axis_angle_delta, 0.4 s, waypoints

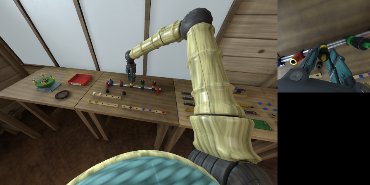R 863 -258 115, 0 1 -100, -92 -39 -1, 30. Head -22 43. Camera 127 -32 666, 67 -28 -69, -38 -93 0

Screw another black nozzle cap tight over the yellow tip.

position: -0.1 0.0 -0.2; rotation: 0.01 0.02 -1.00 15.3; gripper: 2.4
